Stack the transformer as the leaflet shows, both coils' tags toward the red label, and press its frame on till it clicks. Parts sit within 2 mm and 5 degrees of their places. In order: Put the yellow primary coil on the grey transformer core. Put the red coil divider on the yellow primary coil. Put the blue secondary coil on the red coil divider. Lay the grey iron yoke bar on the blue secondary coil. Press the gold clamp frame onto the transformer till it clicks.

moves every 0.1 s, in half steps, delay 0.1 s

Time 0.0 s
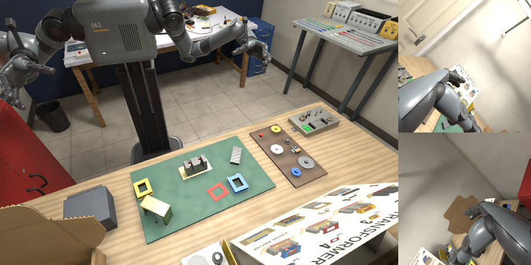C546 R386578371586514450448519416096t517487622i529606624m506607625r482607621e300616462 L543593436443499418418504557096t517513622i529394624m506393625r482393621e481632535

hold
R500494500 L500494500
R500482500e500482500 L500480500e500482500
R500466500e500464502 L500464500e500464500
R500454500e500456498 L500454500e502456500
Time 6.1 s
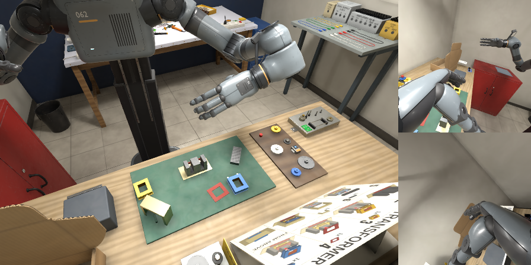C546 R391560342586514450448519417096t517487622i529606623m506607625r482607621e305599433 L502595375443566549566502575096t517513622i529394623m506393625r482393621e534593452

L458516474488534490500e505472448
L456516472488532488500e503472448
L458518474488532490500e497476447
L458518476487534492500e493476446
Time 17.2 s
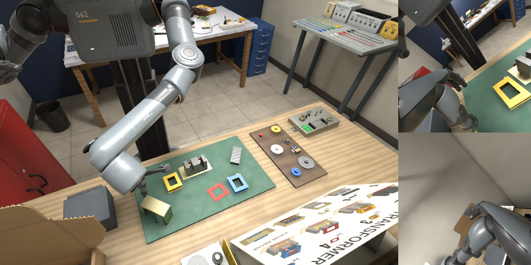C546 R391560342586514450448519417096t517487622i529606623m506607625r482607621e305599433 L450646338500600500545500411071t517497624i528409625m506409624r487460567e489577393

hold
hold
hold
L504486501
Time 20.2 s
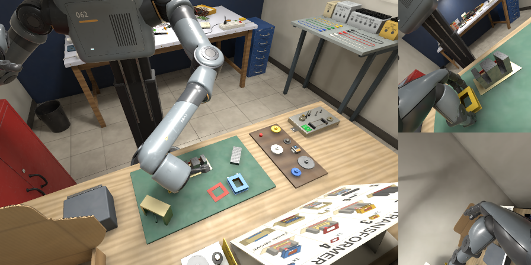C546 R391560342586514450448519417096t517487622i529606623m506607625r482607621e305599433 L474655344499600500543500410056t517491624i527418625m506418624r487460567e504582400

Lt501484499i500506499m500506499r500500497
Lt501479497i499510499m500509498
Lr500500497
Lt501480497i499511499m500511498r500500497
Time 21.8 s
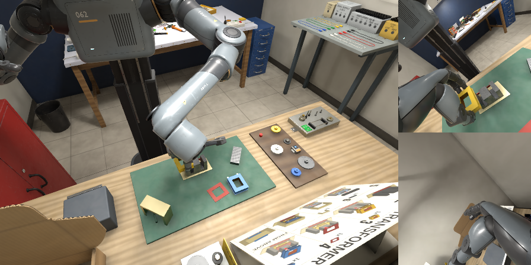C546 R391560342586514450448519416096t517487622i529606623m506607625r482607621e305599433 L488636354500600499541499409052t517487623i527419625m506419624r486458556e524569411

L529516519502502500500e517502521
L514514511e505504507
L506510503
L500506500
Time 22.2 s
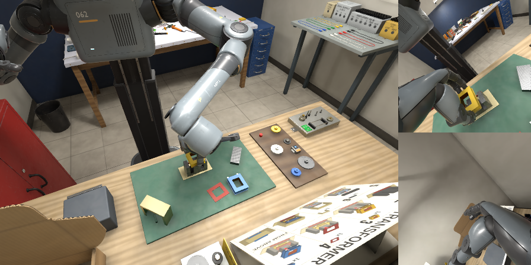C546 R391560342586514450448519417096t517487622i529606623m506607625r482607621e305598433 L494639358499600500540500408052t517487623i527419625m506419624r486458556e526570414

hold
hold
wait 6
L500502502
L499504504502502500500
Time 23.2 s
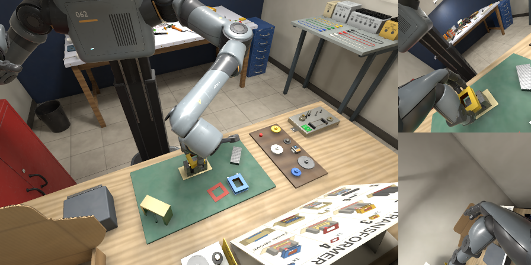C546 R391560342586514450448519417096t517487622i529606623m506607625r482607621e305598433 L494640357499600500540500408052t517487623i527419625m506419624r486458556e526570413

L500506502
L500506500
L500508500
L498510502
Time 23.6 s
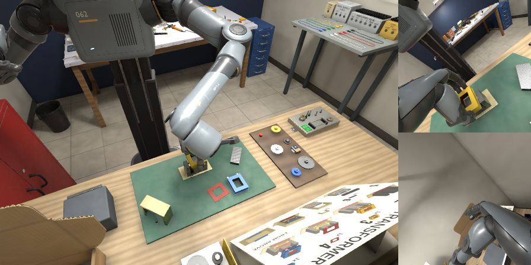C546 R391560342586514450448519417096t517487622i529606623m506607625r482607621e305598433 L494641358499600501539501408052t517487623i527419625m506419624r486458556e525571413

L498510502
L500508500
L500504500
hold
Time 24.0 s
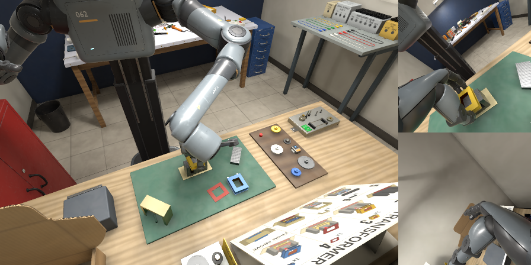C546 R391560342586514450448519417096t517487622i529606623m506607625r482607621e305598433 L494643358499600501539501408052t517487623i527419625m506419624r486458556e525572413

hold
L502510500
L500522500
L500530502
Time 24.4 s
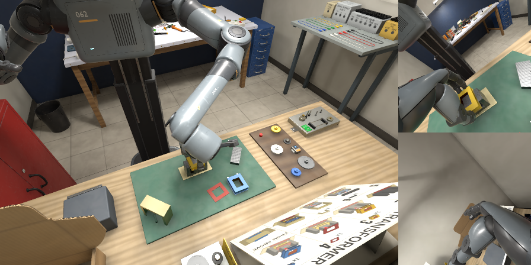C546 R391560342586514450448519417096t517487622i529606623m506607625r482607621e305598433 L494645358499600501539501408052t517487623i527419625m506419624r486458556e524573413

L500530500
L500522500
L500514500t502485498i499508499m500508499
Lt501495500i500503500m500503500
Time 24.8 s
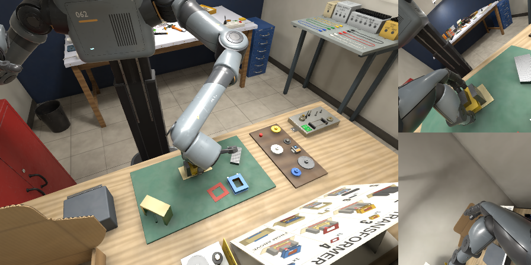C546 R391560342586514450448519417096t517487622i529606623m506607625r482607621e305598433 L494651358499600501539502408052t517487623i527419625m506419624r486458556e523576412

Lt500501500i500499500m500499500
L500500500t500501500i500498500
Lt500501500i500498500m500498500
Lt500502500i500497500m500497500
Lt500506500i501494500m500494500r500501502
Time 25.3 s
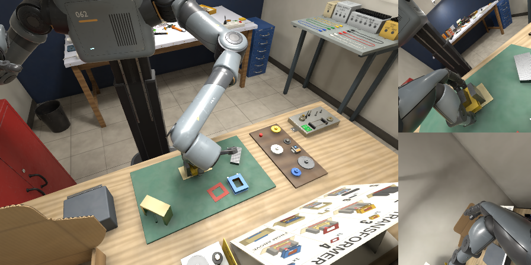C546 R391560342586514450448519417096t517487622i529606623m506607625r482607621e305598433 L494651358499600501539501408057t517490624i527417625m506417624r486458556e523576412

Li501492500m500493500r500501505
Lt500504500i501493500r500501505
Lt500501500i500497500m500499500r500501505
Li500501500r500501505
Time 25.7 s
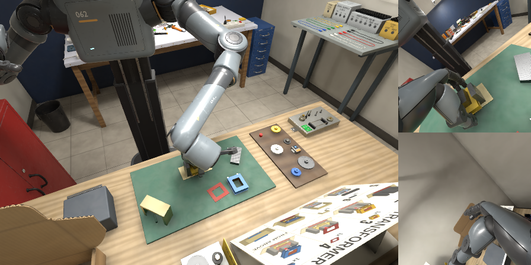C546 R391560342586514450448519417096t517487622i529606623m506607625r482607621e305598433 L494651358499600501539501408069t517495624i528410625m506411624r487459561e523576412

Lr500501505
Li500502500
hold
hold
L500482502
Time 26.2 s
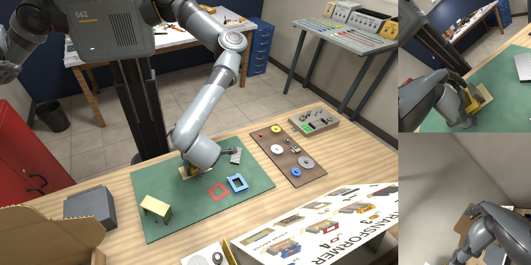C546 R391560342586514450448519417096t517487622i529606623m506607625r482607621e305598433 L494651358499600501539501408067t517495624i527412625m506411624r487460566e523576412

L500466500500498500500t500497500i500503500m500503500
L500462498500494500500t500495500i500505500m500505500
L502466498500486500500t500495500i500505500m500505500
L505472493500476500500t500495500i500505500m500505500e513482506
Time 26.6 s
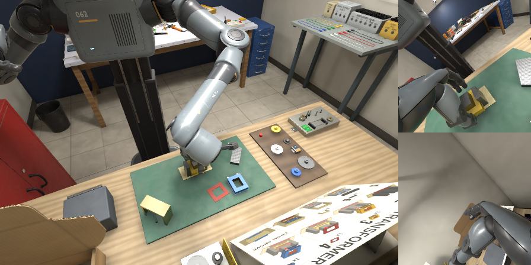C546 R391560342586514450448519417096t517487622i529606623m506607625r482607621e305598433 L493645358499600501542501409061t517492624i527415625m506415624r487460566e525573414

L512478488500470500500t500499500i500501500m500501500
L513484486500466500500t500495500i500503500m500502500
L515490484500464500500t500499500m500502500
L515492482500462502500t500496500i500503500
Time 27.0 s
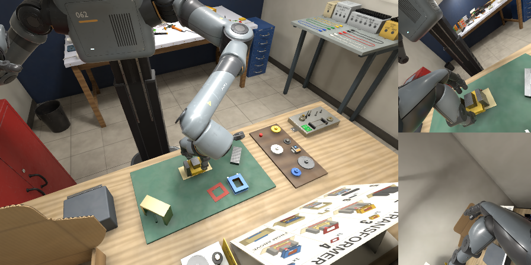C546 R391560342586514450448519417096t517487622i529606623m506607625r482607621e305599433 L496641355500600500562501422054t517488624i527418625m506418624r487460566e528571415

L515492482500462502500t501488499i500506500m500506499r500500498
L515494482500462500500t500497500i500502500m500501500r500500501
L513496482500464500500t500502500i500499500r500500501
L515498482500464500500
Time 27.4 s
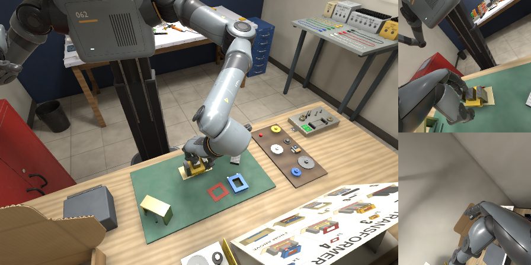C546 R391560342586514450448519417096t517487622i529606623m506607625r482607621e305599433 L499639351499600500582501443043t517481623i526423625m506422624r487460566e529571418

L515498482500464500500e510492512
L515500482500464500500
L518500481500462500500
L518500481500462500500
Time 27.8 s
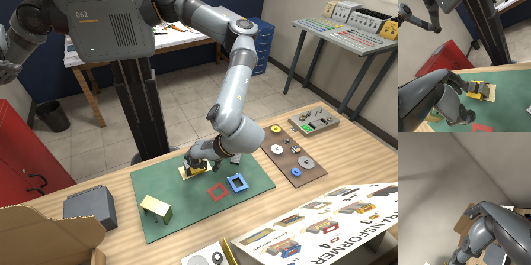C546 R391560342586514450448519417096t517487622i529606623m506607625r482607621e305599433 L502639347499600500595501467050t517486623i527420625m506420624r487460567e531570420

L516502480500464500500
L515504482500464500500
L515504482500462500500
L515504482498462500500
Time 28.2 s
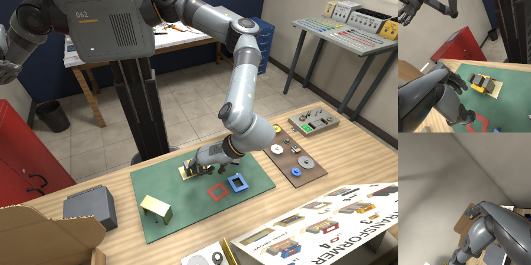C546 R391560342586514450448519417096t517487622i529606623m506607625r482607621e305599433 L506640343499600500600501495050t517486623i527420625m506420624r487460567e533570423

L515506482498464500500
L515508482500464500500e508492512
L515508482500464500500
L513510482500464500500
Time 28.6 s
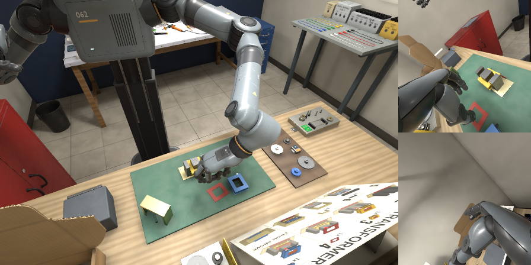C546 R391560342586514450448519417096t517487622i529606623m506607625r482607621e305598433 L509641339499600500597501524050t517486623i527420625m506420624r487460567e535569426

L511512486500466500500
L510514490500470498500
L507512493500476500500
L505510495498482500500
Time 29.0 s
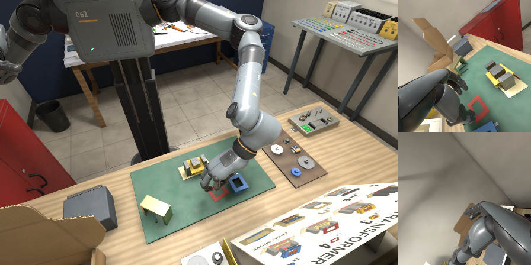C546 R391560342586514450448519417096t517487622i529606623m506607625r482607621e305598433 L512644336500600500589500546050t517486623i527420625m506420624r487460567e536569428

L503510496498486500500
L500508498500492500500
L500504500
L500500500500498500500
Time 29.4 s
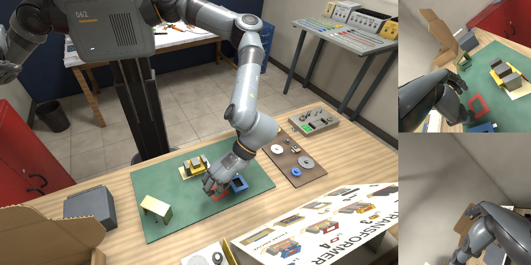C546 R391560342586514450448519417096t517487622i529606623m506607625r482607621e305598433 L512646335500600500584500554050t517486623i527420625m506420624r487460567e537570429

L500500500
hold
hold
hold
L499516504
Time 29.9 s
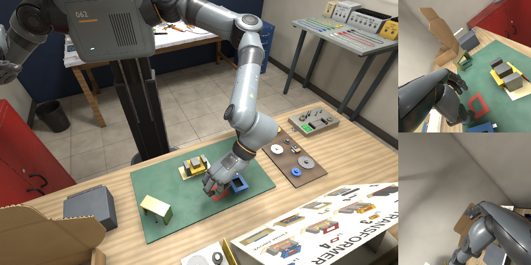C546 R391560342586514450448519417096t517487622i529606623m506607625r482607621e305598433 L512646335500600500584500555050t517486623i527420625m506420624r487460567e537570429

L499534508
L499542508
L499540504
L500532500
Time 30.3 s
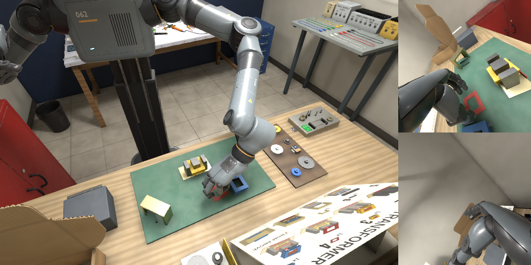C546 R391560342586514450448519417096t517487622i529606623m506607625r482607621e305598433 L512653336499600500584500555050t517486623i527420625m506420624r487460567e535574429

L498522500
L500512500
hold
hold
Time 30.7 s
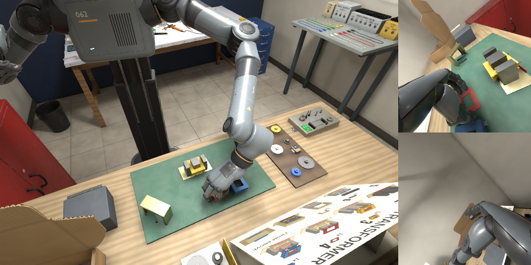C546 R391560342586514450448519417096t517487622i529606623m506607625r482607621e305598433 L512656336500600500584500555050t517487623i527420625m506420624r487460567e534575428

hold
L502502502t500497500i500503500m500502500
L500500502t500492500i499508500m500507500
L500500502500500500500i499508500m500508500
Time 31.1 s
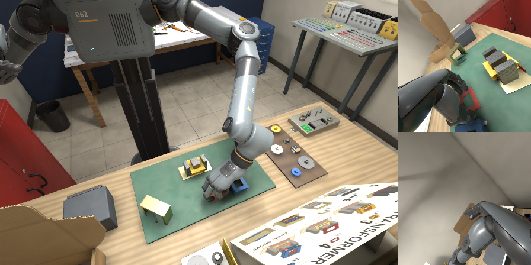C546 R391560342586514450448519417096t517487622i529606623m506607625r482607621e305598433 L512656336500600500584500555046t517485624i526423625m506422624r487460567e535575429

Lt500495500i500501500m500501500r500500499
Lt500494499i500500499m500502499r500500497
Lt501491498i500501499m500503498
Lr500500497
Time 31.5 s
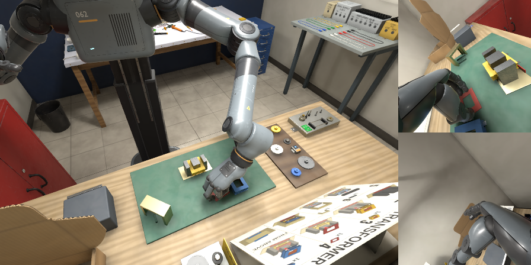C546 R391560342586514450448519417096t517487622i529606623m506607625r482607621e305598433 L512656336500600500584500555040t517481623i526426624m506423624r487460565e535575429

Lm500504499r500500497
Lr500500497
Lr500500497
L500498500r500500497
L500490500e504488499
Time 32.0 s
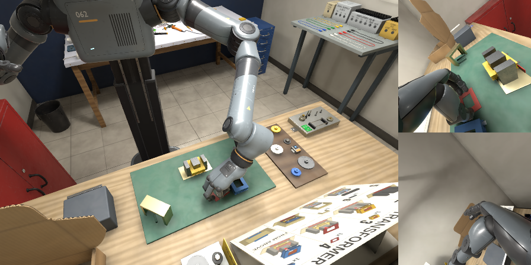C546 R391560342586514450448519417096t517487622i529606623m506607625r482607621e305598433 L512656336500600500584500555040t517480623i526425624m506423624r487460561e535575429

L500478500r500499497
L500466500500502500500
L498462500500506500500
L497466504500514500500r500499499
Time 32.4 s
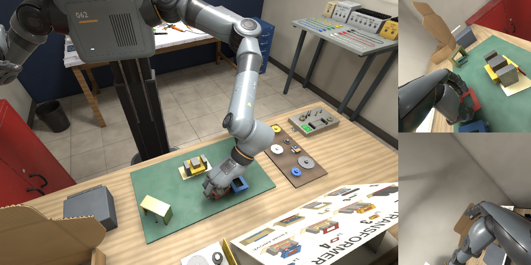C546 R391560342586514450448519417096t517487622i529606623m506607625r482607621e305599433 L512651336500600500584500554040t517480623i526425624m506423624r487459558e536571429

L493472507500524500500
L490476510500532500500
L487478514500538500500
L487484518500538500500
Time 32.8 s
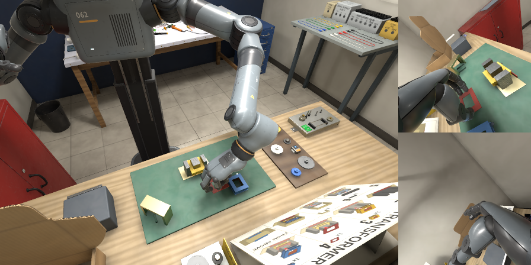C546 R391560342586514450448519417096t517487622i529606623m506607625r482607621e305599433 L510645338500600500593500536040t517480623i526425624m506423624r487458557e536570428

L485486518500538500500
L485486518500538500500e491496480
L484488520500540500500e491494480
L484490520502540500500e491494484
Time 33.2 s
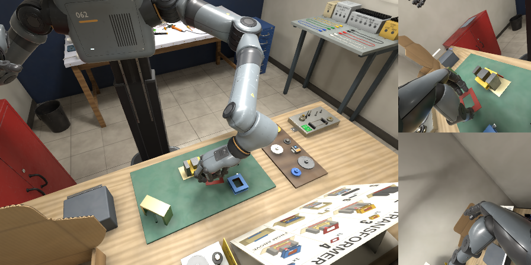C546 R391560342586514450448519417096t517487622i529606623m506607625r482607621e305598433 L507642342500600499600500507040t517480623i526425624m506423624r487458557e534570425

L482492519502538500500
L482492519500538500500
L482494519500538500500
L484494520500538500500
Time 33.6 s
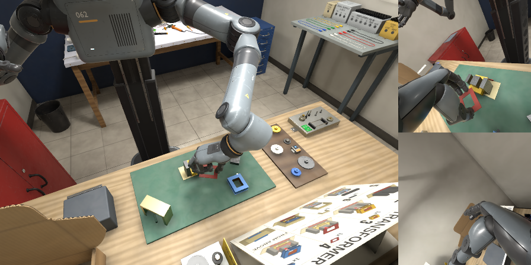C546 R391560342586514450448519417096t517487622i529606623m506607625r482607621e305599433 L503640346500600499597500478040t517480623i526425624m506423624r487458557e532570422

L484494520500538498500
L482496519500538498500
L482496519500538500500
L484496520502540500500
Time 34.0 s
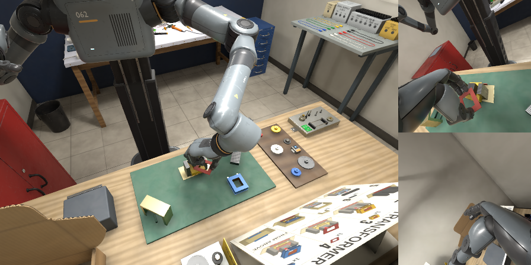C546 R391560342586514450448519417096t517487622i529606623m506607625r482607621e305599433 L500639351500600499587499450040t517480623i526425624m506423624r487458557e531570419

L484498520502540500500
L484500520500538500500e492496486
L484500520500538500500
L485500518500538500500
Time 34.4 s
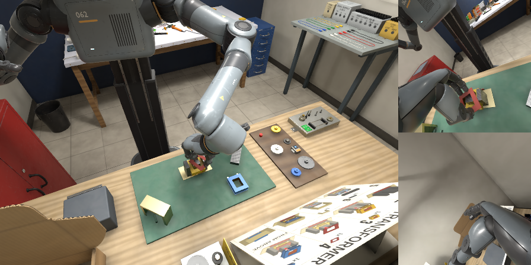C546 R391560342586514450448519417096t517487622i529606623m506607625r482607621e305599433 L497639355500600500568500427040t517480623i526425624m506423624r487458557e529570417

L485502516500536500500
L490502512500532500500
L492504511500528500500
L495506507500520498500
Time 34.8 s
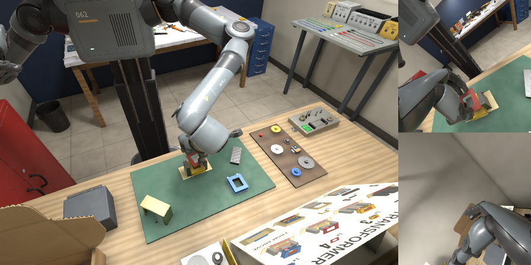C546 R391560342586514450448519417096t517487622i529606623m506607625r482607621e305599433 L494639358500600500547500412040t517480623i526425624m506423624r487458557e527570415

L497506506500512498500
L498506502500508500500
L500506500
L500504500
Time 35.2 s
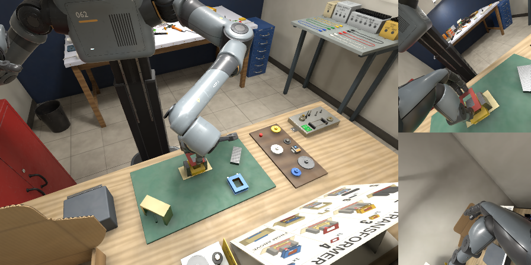C546 R391560342586514450448519417096t517487622i529606623m506607625r482607621e305599433 L493641359500600500539500408040t517480623i526425624m506423624r487458557e526571414

hold
hold
hold
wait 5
L501502496
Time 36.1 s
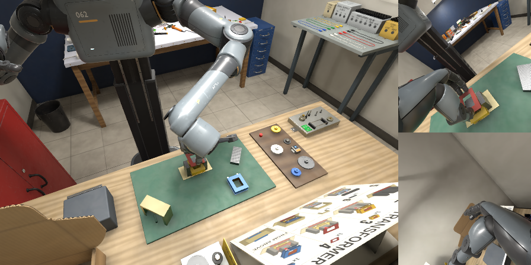C546 R391560342586514450448519417096t517487622i529606623m506607625r482607621e305599433 L493641359500600500539500408040t517480623i526425624m506423624r487458557e526571414

L499504492500500498500
L499506494
L500508498
L500510500
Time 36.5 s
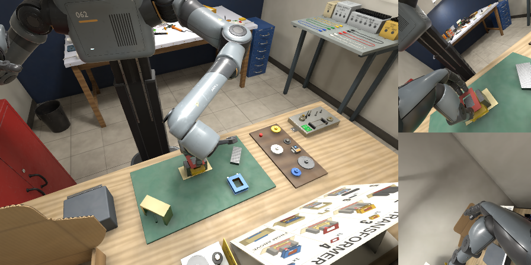C546 R391560342586514450448519417096t517487622i529606623m506607625r482607621e305599433 L493642358501600500539500408040t517480623i526425624m506423624r487458557e525572413

L500510502
L500508502
L500508500
hold
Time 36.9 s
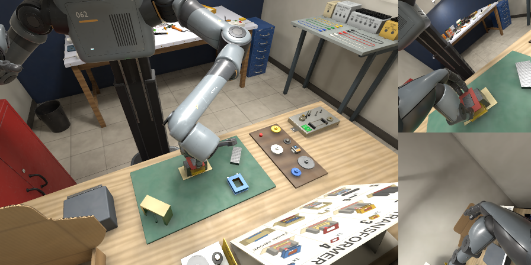C546 R391560342586514450448519417096t517487622i529606623m506607625r482607621e305599433 L493644358501600500539500408040t517480623i526425624m506423624r487458557e525573413

hold
hold
L500508500
L500516500
L500518502
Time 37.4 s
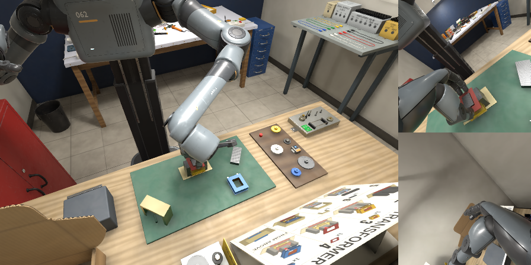C546 R391560342586514450448519417096t517487622i529606623m506607625r482607621e305599433 L493646358501600500539500408040t517480623i526425624m506423624r487458557e524574413

L500514500r500499500
Lt500496500i500500501m500502500r500500502
L500502500t500503500i500496500m500499500r500501505
Lt500507500i501494500m500496500r500500507
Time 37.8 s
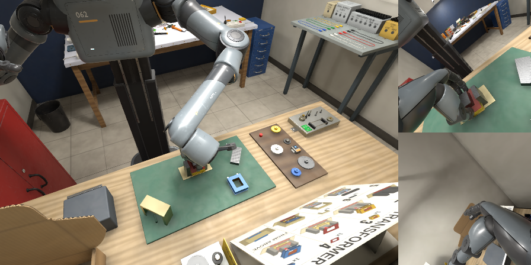C546 R391560342586514450448519417096t517487622i529606623m506607625r482607621e305599433 L493648358501600500539500408040t517480623i526425625m506423625r487458558e524575413

Lt500509500i501493500m500496500r500502507
Lt500506500i500496500r500501505
Lr500501503
hold
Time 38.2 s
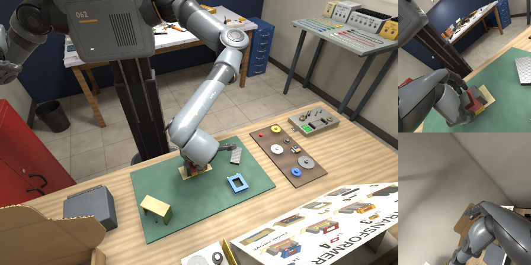C546 R391560342586514450448519417096t517487622i529606623m506607625r482607621e305599433 L493648358501600500539500408052t517488623i527419624m506419624r487460566e524575413

hold
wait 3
L500482500e506484501
L500466500500498500500t500502500i500498500m500497500
L502466500500492500500t500508500i501493500m500492500
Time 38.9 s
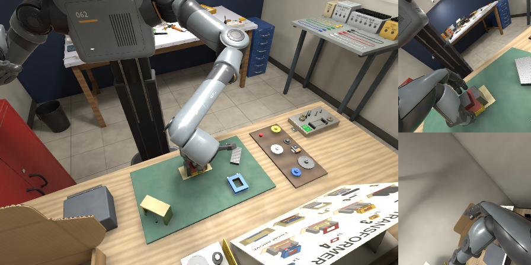C546 R391560342586514450448519417096t517487622i529606623m506607625r482607621e305598433 L493645358501600500539499408053t517488623i527419624m506419624r487460566e525572413

L504476501500486500500
L507486497500476500500
L509492496502468500500
L511494496502464500500
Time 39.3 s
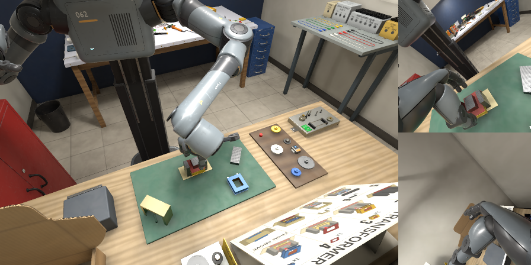C546 R391560342586514450448519417096t517487622i529606623m506607625r482607621e305599433 L494641357501600500551499414067t517495623i527412624m506411624r487460566e527571415

L513496494500462502500
L516496493500462502500
L513498494500462500500
L515498495500462500500
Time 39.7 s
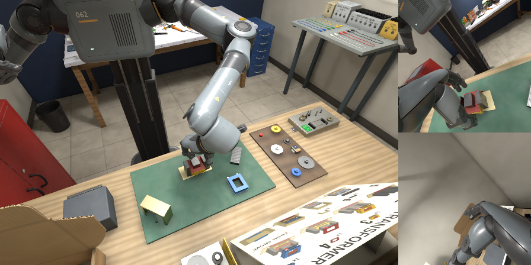C546 R391560342586514450448519417096t517487622i529606623m506607625r482607621e305599433 L497640356500600501574500432068t517495623i527412624m506411624r487460566e531570419

L516498493500462500500e517490521
L518500493500462500500
L516498493500462500500
L516500493500462500500
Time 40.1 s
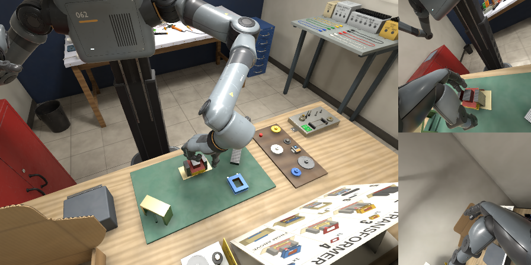C546 R391560342586514450448519417096t517487622i529606623m506607625r482607621e305599433 L500640355501600501590500457068t517495623i527412624m506411624r487460566e534569424

L516498493500464500500
L518500493500464502500
L518500493498462502500
L518502493498462500500
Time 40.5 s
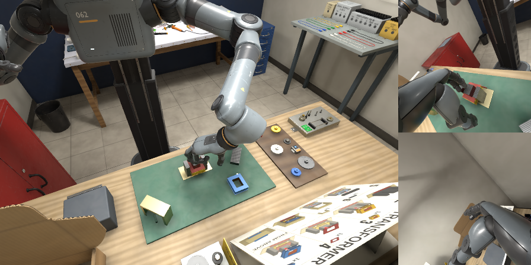C546 R391560342586514450448519417096t517487622i529606623m506607625r482607621e305599433 L504640353500600501599500484068t517495623i527412624m506411624r487460566e537568429

L518500493500462500500e513486521
L518500493500462500500
L516500493500462500500
L516502491500462500500
